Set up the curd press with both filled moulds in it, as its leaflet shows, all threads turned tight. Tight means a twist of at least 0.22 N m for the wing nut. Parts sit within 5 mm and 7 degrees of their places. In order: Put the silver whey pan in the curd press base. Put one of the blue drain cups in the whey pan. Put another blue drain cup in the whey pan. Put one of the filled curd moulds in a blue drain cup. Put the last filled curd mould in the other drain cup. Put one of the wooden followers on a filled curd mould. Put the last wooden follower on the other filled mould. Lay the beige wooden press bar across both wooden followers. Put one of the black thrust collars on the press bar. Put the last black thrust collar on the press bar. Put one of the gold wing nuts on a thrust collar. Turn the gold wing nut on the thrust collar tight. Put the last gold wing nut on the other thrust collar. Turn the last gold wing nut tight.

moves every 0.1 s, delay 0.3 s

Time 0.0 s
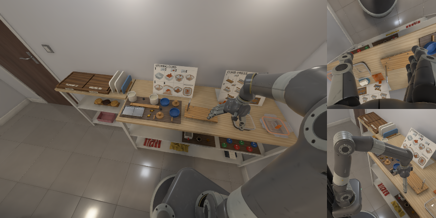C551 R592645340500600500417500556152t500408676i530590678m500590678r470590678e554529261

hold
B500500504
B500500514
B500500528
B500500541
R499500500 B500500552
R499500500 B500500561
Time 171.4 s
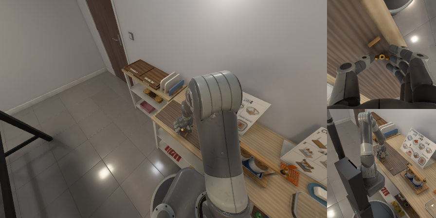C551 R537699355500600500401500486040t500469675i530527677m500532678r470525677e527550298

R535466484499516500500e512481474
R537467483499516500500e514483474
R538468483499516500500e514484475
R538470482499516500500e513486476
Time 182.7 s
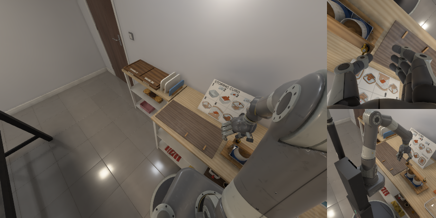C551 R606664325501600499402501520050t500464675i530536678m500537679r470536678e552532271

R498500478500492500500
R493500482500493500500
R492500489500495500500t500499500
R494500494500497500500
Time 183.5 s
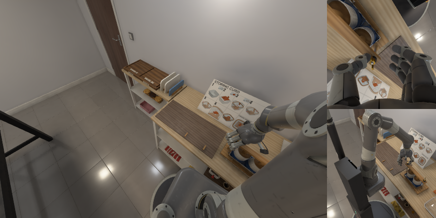C551 R609664312500600501400500496056t500458676i530536678m500537679r470536678e555529262

R511499504e500504510
hold
hold
hold
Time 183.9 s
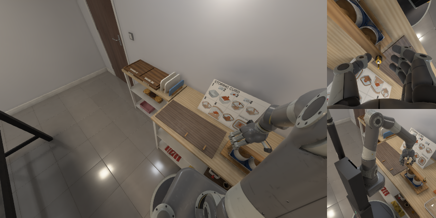C551 R615664313500600500400500496053t500460676i530536678m500537679r470536678e556531266

R501500500500499500500t500505500i500496500m500495500r500496500
R501500500500498500500t500506500i500495500m500494500r500495500
R500500500500497500500t500506500m500494500r500495500
Rt500506499i500495500m500494499r500495500
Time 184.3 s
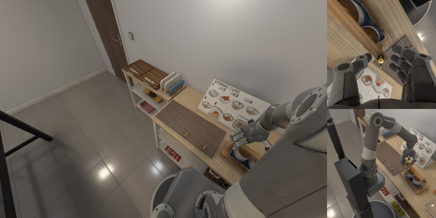C551 R616664314500600500400500496053t500461676i530536678m500537679r470536678e556531267

R500499500500499500500t500506499i500496500m500494499r500495500
Rt500506500i500496500m500494500r500495500
Ri500496500r500495500
Rt500504500i500496500m500496500r500495500
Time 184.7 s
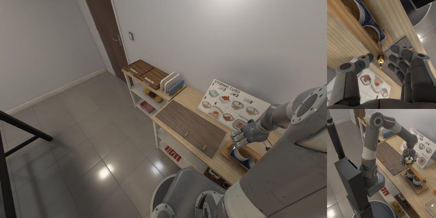C551 R616664314500600500400500493040t500467676i530531678m500530678r470531678e556531267

R500500499500502500500t500505500i500496500m500495500r500495500
R499500499500505500500t500505500i500496500m500495500r500495500
R499500500500509500500t500505500i500496500m500495500r500495500
R499500501500512500500t500505500i500496500m500495500r500495500
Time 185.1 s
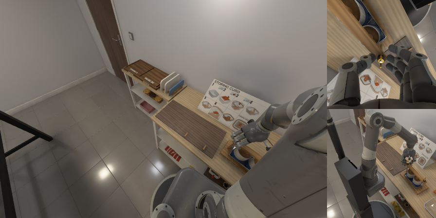C551 R616664314500600500400500492028t500473676i530526678m500524678r470524678e556531267

R498500501500514500500t500505500i500496500m500495500r500495500
R498500500500516500500t500505500i500496500m500495500r500495500
R498500500500518500500t500505500i500496500m500495500r500495500
R498500501500518500500t500500499i500496500m500495500r500499500
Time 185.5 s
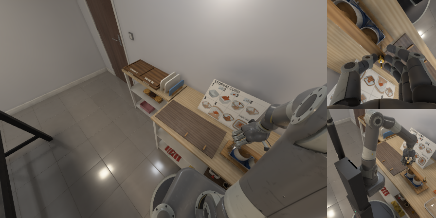C551 R616664314500600500400500505017t500478676i530521678m500518678r470519678e556531267

R497500501500517500500t500499500i500496500m500495500
R498500501500517500500i500496500m500495500
R498500501500518500500t500501500i500496500m500496500
R498501501500518500500i500496500
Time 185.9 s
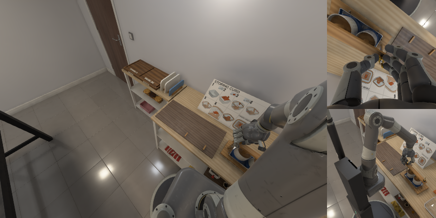C551 R614664314500600500406500534008t500481676i530516678m500512678r470516679e554531267

R498501501500518500500i500496500e494501507
R498500501499517500500i500495500
R498501502499517500500t500506498i500499500m500497499r500496499
R499501502500518500500t500516494i500495498m500492497r500491497
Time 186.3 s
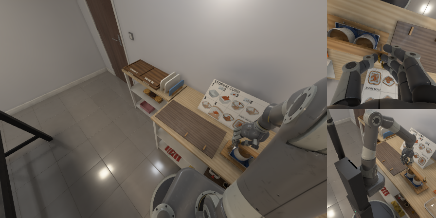C551 R614664314500600500417500555006t500479677i530512678m500508679r470517679e553531268

R499500502500518500500t500524489i500491495m500488494r500486494
R499500502500518500500t500526488i500490495m500487494r500484494
R499500502500517500500t500524488m500486494r500484494
R499499502500515500500
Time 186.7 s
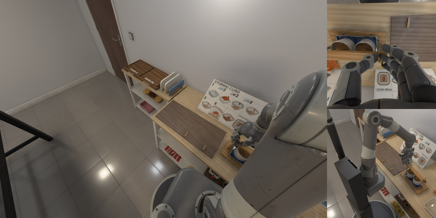C551 R613664315500600500434500575003t500480676i530508677m500506678r470517679e551532271

R499499502500513500500m500485493
R500499502500511500500
R500499502500508500500
R500499501500505500500
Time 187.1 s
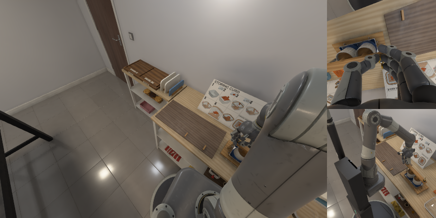C551 R612664316500600500455500589000t500484675i530499673m500507678r470515678e550532272

R500499501500503500500
hold
hold
Rt500512495m500492497r500492497
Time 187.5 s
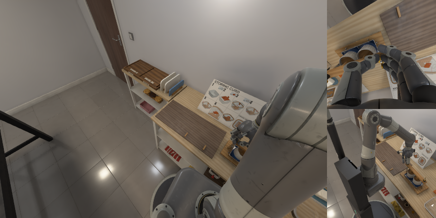C551 R612664316500600500465500594000t500484675i530498673m500506678r470515678e549533273

Rt500501500m500499500r500499500
Rt500499500i500502500m500501500r500501500
Rt500498500i500503501m500503500r500503500
Rt500497499i500505500m500504499r500504499
Rt500495499i500512502m500510500r500505500
Rt500495499i500514503m500512500r500502500
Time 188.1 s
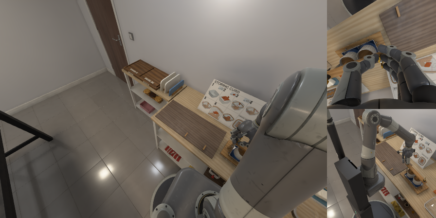C551 R612664316500600500466500594003t500481676i530499673m500507678r470516679e549533273

Rt500497500i500513504m500508500
Rt500501500i500509503m500504500
Rt500502501
Ri500503501
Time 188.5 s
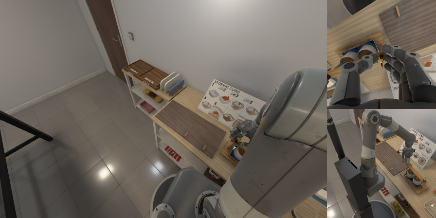C551 R612664316500600500467500594018t500476675i530512675m500518678r470520678e549533273

Ri500502501
hold
R500497500t500492500i500510500m500509500r500509500
R501490499t500483500i500518500m500517500r500517500
R503481496t500481500i500520500m500519500r500519500
R506474492
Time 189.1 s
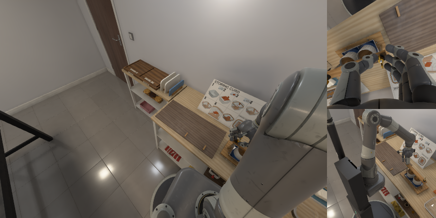C551 R612664316500600500467500594018t500478676i530519678m500519678r470520678e549533273

R510469488
R515466483i500502500
R520464478
R522464475
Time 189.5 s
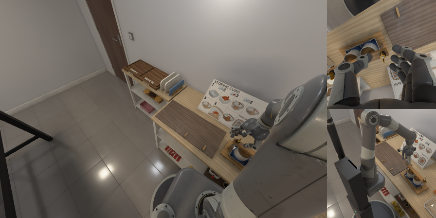C551 R614656315500600500466500594054t500461676i530538678m500538678r470538678e550530266

R524466473
R524468472
R525471472
R524475473
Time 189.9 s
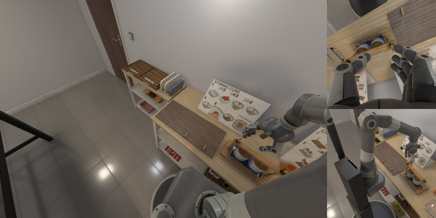C551 R622641306500600501466499594059t500458676i530540678m500540678r470540678e553527250

R521482476
R518490479
R514497485
R508503492
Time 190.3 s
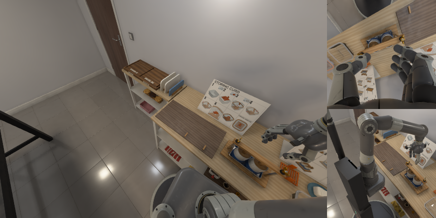C551 R632628293500600501466499594059t500458676i530540678m500540678r470540678e555526241

R503505497
R501503499
hold
R500500500
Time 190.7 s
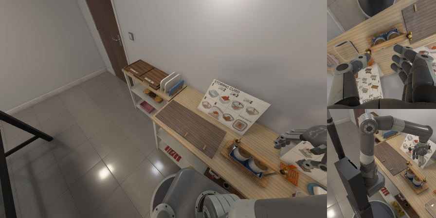C551 R638626286500600500467500594059t500458676i530540678m500540678r470540678e555526243

hold
hold
hold
hold
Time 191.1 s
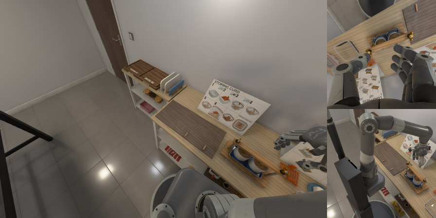C551 R638626286500600500467500594059t500458676i530540678m500540678r470540678e555526244

hold
hold
hold
hold
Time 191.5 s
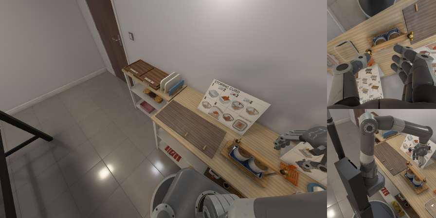C551 R638626286500600500467500594059t500458676i530540678m500540678r470540678e555526243

hold
hold
hold
hold
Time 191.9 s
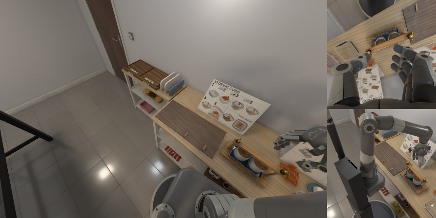C551 R638626286500600500467500594059t500458676i530540678m500540678r470540678e555526243

done
